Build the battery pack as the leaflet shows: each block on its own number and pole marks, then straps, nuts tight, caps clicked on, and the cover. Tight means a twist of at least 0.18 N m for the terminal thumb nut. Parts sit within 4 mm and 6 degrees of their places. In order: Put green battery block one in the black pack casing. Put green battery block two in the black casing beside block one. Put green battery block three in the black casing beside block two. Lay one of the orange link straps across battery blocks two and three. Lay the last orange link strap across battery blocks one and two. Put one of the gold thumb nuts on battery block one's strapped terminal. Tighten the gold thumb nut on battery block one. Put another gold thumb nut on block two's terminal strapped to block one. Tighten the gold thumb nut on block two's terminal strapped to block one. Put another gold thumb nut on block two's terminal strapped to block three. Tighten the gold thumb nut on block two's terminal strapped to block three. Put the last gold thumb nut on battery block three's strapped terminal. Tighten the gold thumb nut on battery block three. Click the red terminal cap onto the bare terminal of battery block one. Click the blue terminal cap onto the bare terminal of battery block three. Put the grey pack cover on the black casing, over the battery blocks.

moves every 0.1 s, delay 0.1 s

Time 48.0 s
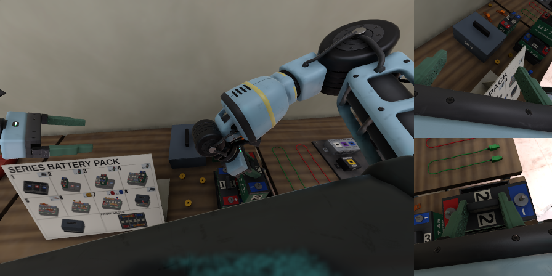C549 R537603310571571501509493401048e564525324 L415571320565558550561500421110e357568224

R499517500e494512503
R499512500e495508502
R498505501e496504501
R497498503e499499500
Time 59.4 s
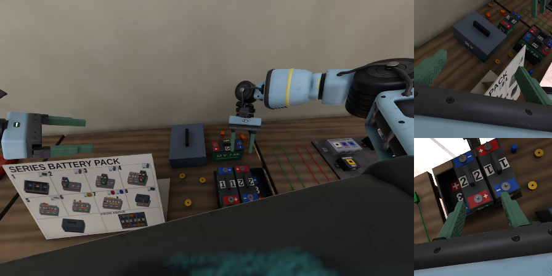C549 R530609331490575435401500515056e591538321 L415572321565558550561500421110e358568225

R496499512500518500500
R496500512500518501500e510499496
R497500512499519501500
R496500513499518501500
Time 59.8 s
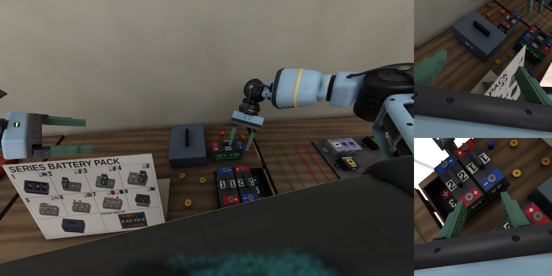C549 R529609336474575439408500539056e595539319 L415572321565558550561500421110e357568225

R496500513499518501500
R497501513499519501500
R497501513500519501500
R497501513500518501500
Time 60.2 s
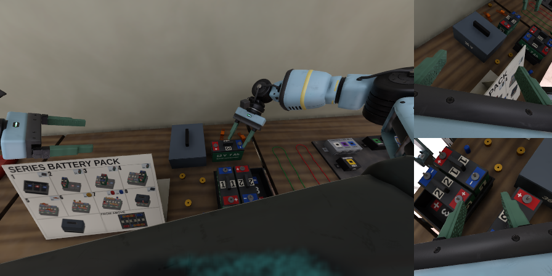C549 R527609342455573449425500566056e600540317 L415572320565558550561500421110e358568224

R497502513500518501500
R497503513499518501500e509498494
R497504513499519501500
R496504514500519501500
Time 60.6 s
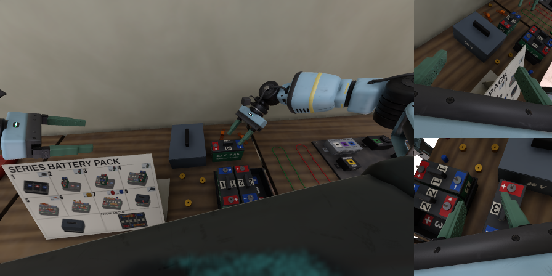C549 R526610347443573461443500582056e604540314 L415572321565558550561500421110e357568224

R497505514500519501500
R497506513500518501500
R497508512500518501500
R497511511500517501500
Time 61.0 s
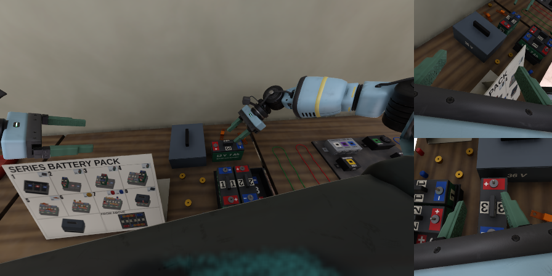C549 R524612354433572480472500596056e608541312 L415572321565558550561500421110e357568225

R494517507500512501500
R492521502
R495514501500502500500
hold
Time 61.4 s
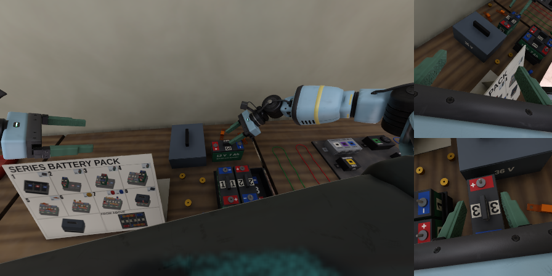C549 R522619357430571492489500599056e608544312 L415572321565558550561500421110e357568225

hold
R500500499
R499501499500500500480
R499506498
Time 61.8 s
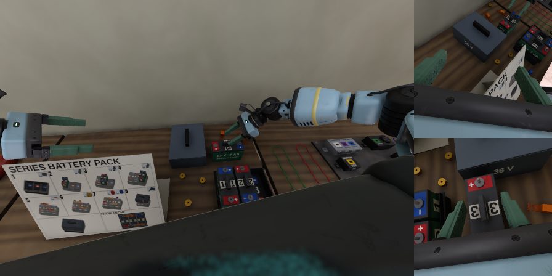C549 R522620357430571493490500600056e608544312 L415572321565558550561500421110e357568225

R499512496500501500482
R499514497e497504502
R500513499500500500497
R500510501
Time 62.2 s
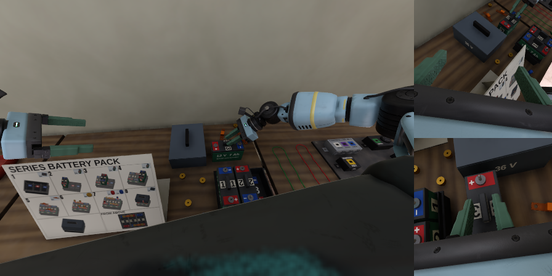C549 R521624356430571494491500600030e607546312 L415572321565558550561500421110e358568225

R500508500
hold
R500501500
R499500500500500500473
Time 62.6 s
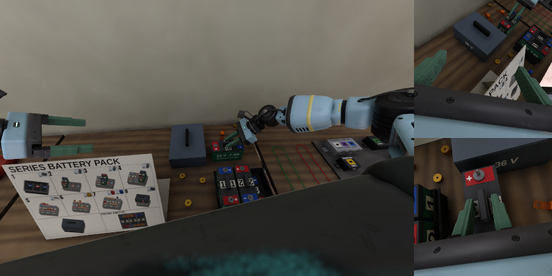C549 R521628356430571494491500600027e607548313 L415572321565558550561500421110e357568225

hold
R500500500
hold
R500499500
R500493500
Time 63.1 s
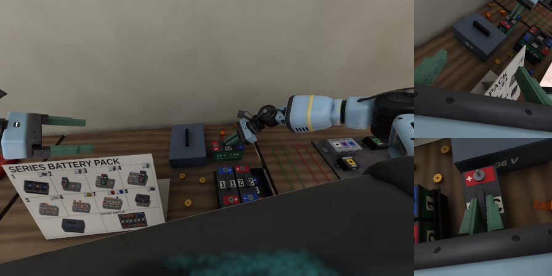C549 R521628356430571493491500600012e606548313 L415572321565558550561500421110e358568225

R500485500
R500473500
R498460501
R500453501
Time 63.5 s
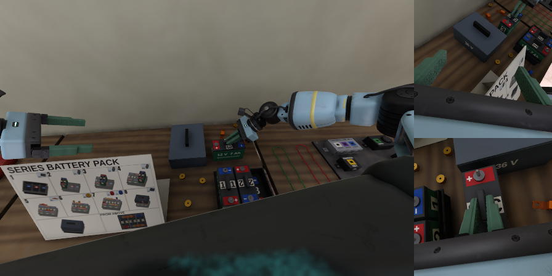C549 R521622355431572493491501600012e607545312 L415571320565558550561500421110e357568224

R501458500
R501473500
Re500496499
hold
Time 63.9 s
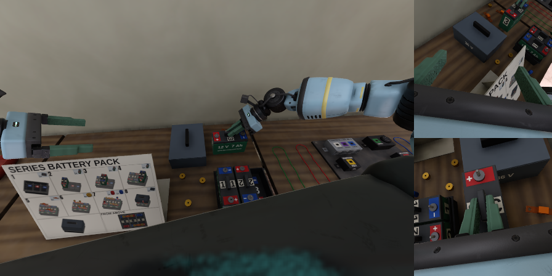C549 R521610355430572493491500600012e610538310 L415572321565558550561500421110e357568224

hold
hold
hold
R500494499
R499494499
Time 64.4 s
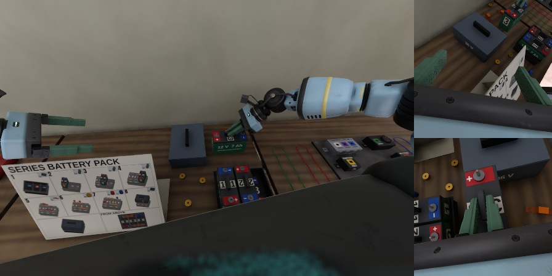C549 R521610355430571493491500600012e610538310 L415572320565558550561500421110e357568224

hold
R500494499
hold
hold
R512487497501492501500
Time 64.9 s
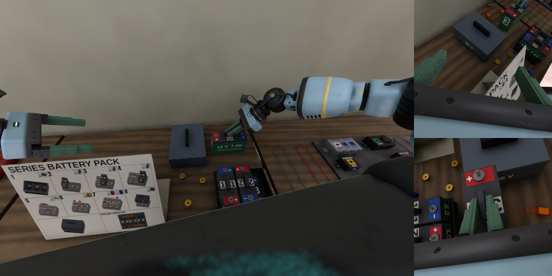C549 R521610355430571493491500600012e610538310 L415572321565558550561500421110e357568224

R524480495501484501500
R530477495501481500500e505496496
R528479493501481500500e502495498
R527479491501482501500e503496498
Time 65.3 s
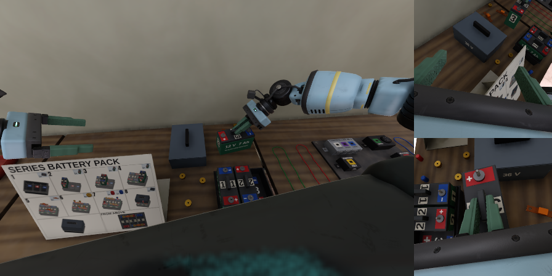C549 R527606354433572483475500597012e611537309 L415572321565558550561500421110e357568224

R527479490501482501500
R528479488500481500500
R528479487500481500500
R527481485501481500500
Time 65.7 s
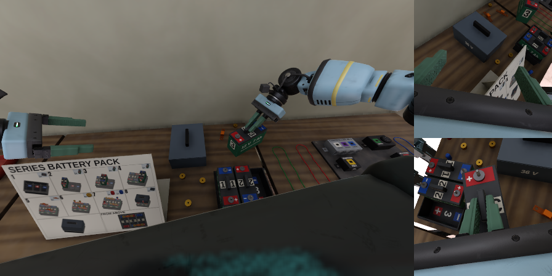C549 R540598350443573463446500584012e612535308 L415572321565558550561500421110e357568224

R526482481501481500500
R523483477500481500500
R520486473500481500500e507494493
R516490470500481500500e507494493
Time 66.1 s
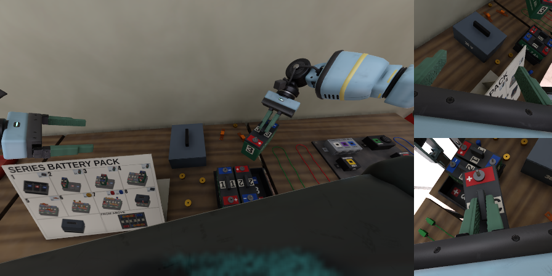C549 R551593342456574450424500565012e615534306 L415572321565558550561500421110e357568224

R512493469500481500500e507496493
R507497468500481500500e505498495
R503499468500481500500e503498497
R499500469500481500500e500499500
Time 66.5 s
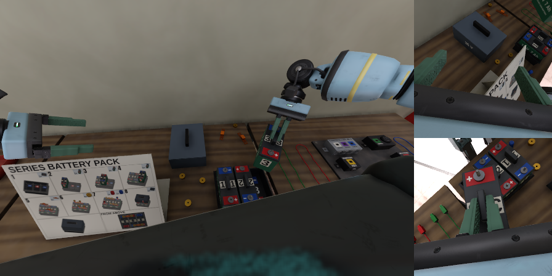C549 R556592331470575441410500544012e618532303 L415572321565558550561500421110e357568224

R497502470500481500500e498500502
R494503472501481500500e495498504
R493505473501481500500e492499507
R492504476500483500500e491499508
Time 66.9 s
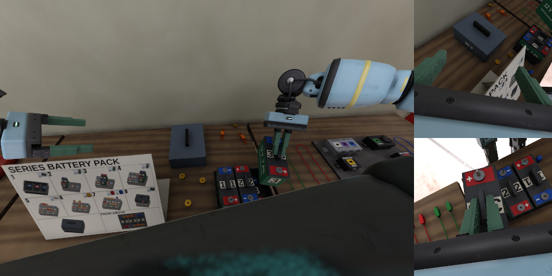C549 R556594317489576436401499516012e617532303 L415572320565558550561500421110e357568224

R493503480500486500500e490499508
R495499489500492500500e493498505
Re496498503
R500495501500500500500
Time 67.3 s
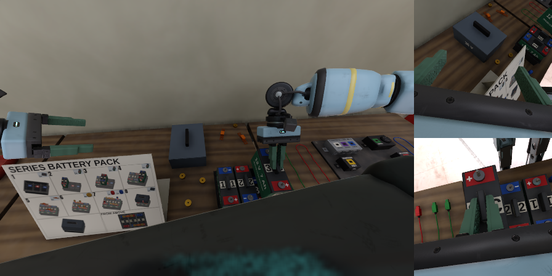C549 R553598307505577436400499492012e614532306 L415572321565558550561500421110e357568224

hold
R500496501499500500500
R499501502498500499500
R499508503497500499500
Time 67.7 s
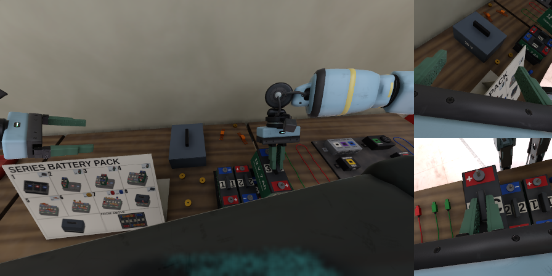C549 R553599307505577436400499492012e614532306 L415572321565558550561500421110e357568224

R500515504
R500518502
R500518501499500500500e495507505
R500515500e494505505
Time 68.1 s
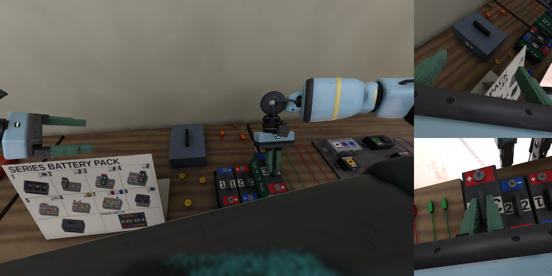C549 R553607308505575434400500492012e612536308 L415572321565558550561500421110e357568224

R499508499e497504503
R499501498e499501501
R500497497
R500495497
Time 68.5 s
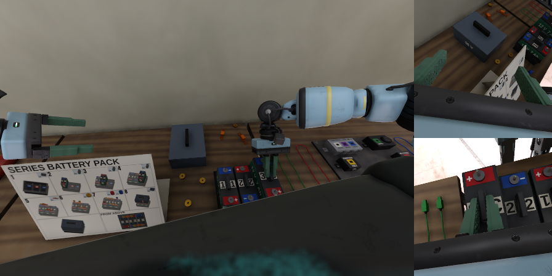C549 R553613307505575434400499491012e611538309 L415572320565558550561500421110e357568224

R499497502496500500500
R499500506493500499500
R499503507494500499500
R499504505497500500500
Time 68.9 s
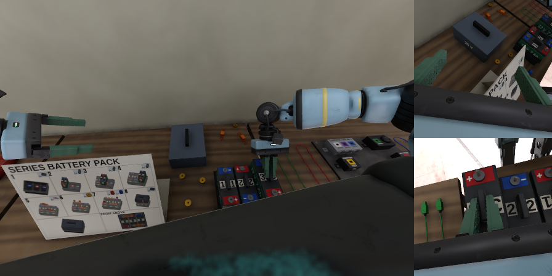C549 R553614308506571430400500491012e609540311 L415572320565558550561500421110e357568224

R500505503499499500500
R500504503
R500501502
hold
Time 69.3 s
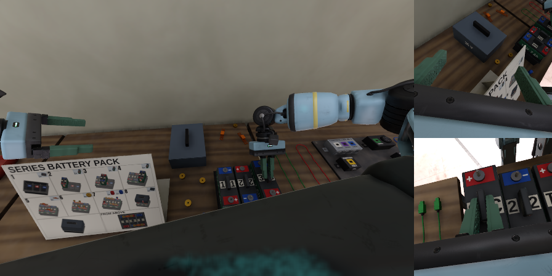C549 R553618309506569428400500491012e607542313 L415572320565558550561500421110e357568224

hold
hold
R499497501
R499499501
R499503501500500499500e496501502
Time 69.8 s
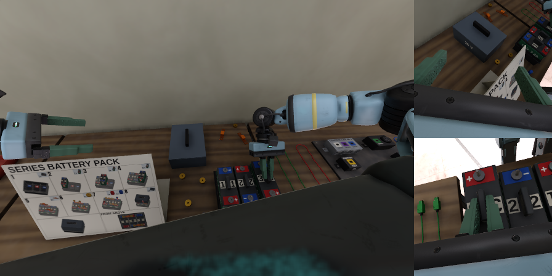C549 R553619308506569428400500491012e607543313 L415572320565558550561500421110e357568224

R499507501e494502503
R500508501e495504503
R500507501e496504503
R500504501e497503502
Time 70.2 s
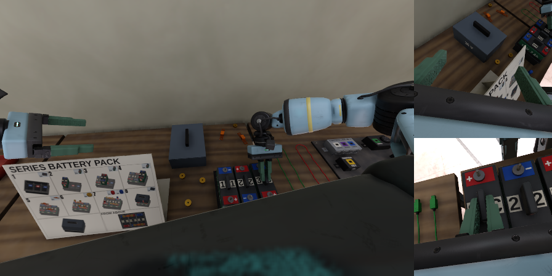C549 R553624309507570429400500491012e605545314 L415572321565558550561500421110e357568225

R499501501e497502502
Re497501502
hold
hold
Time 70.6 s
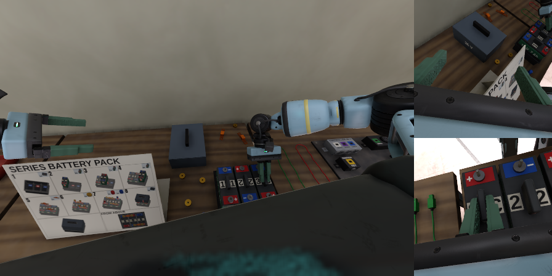C549 R553626309507570429400500491012e605545314 L415572321565558550561500421110e357568225

hold
R500504500500500500528
hold
hold
hold
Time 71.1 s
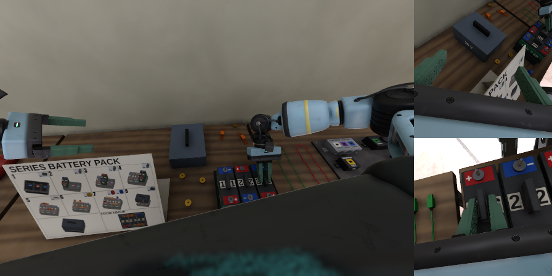C549 R553626309506570429400500491026e605546314 L415572321565558550561500421110e357568225

hold
hold
R500497500
R500483500
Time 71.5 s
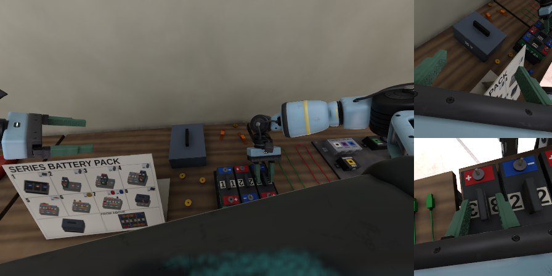C549 R553627308507570428400500491040e605546314 L415572321565558550561500421110e357568225

R499470502500501500500
R495472511500508500500e505486496
R491481521500515500505e502491498
R488488528500519501500e500497500
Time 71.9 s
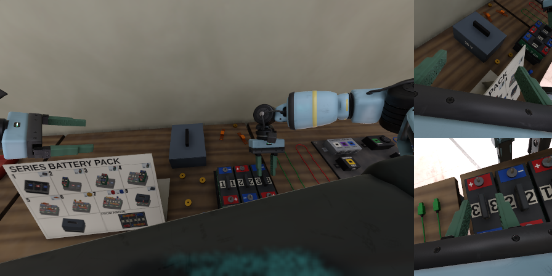C549 R551617312501570428400501500042e607542313 L415572321565557550561500421110e357568225

R488493530500519501504e499500501
R488495531500519500500e496501503
R487497531500519500503
R487499531500519500500
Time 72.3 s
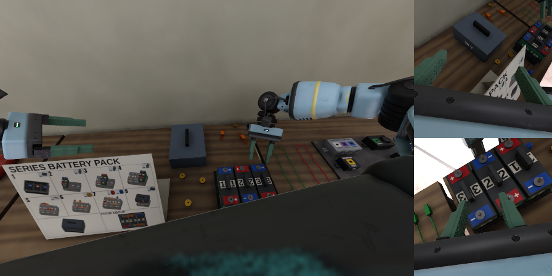C549 R547614323483570431403500525049e606541313 L415572321565558550561500421110e357568225

R488499532501519500504
R488499532501519500500
R488500532500519501503
R488501532500519501500e493502504
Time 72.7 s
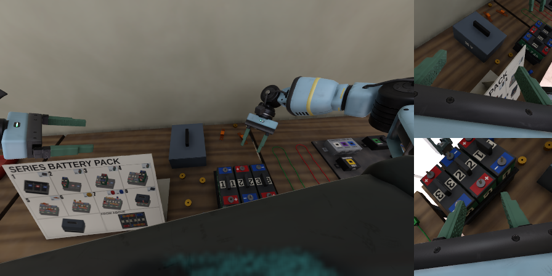C549 R541613339462570440416500554059e604543315 L415572321565558550561500421110e357568225

R488502532501520500504
R489503532501520500500
R489504532500519500504
R489505533500519500500
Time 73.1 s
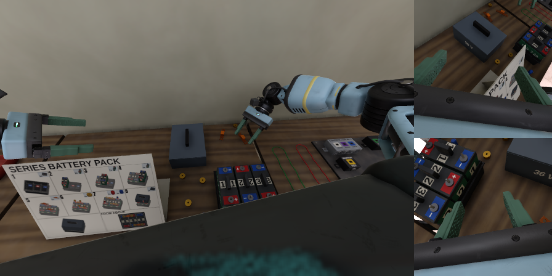C549 R536615353445570454436500577067e601545317 L415572321565558550561500421110e358568225

R489505533501519500500
R490507533501519500500
R490507533500519500500e490505504
R490509532500519500500e489505505
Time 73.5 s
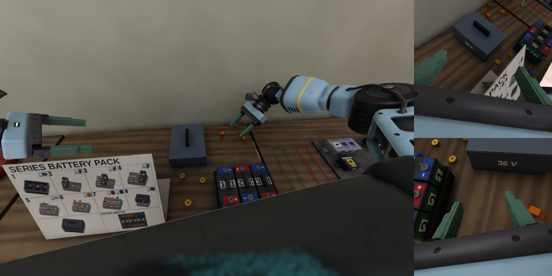C549 R531617368435570472460500592067e597548318 L415572321565558550561500421110e358568225

R490511532501520500500e490506504
R491514531501520500500
R492515530500519500500
R493520528500519500500
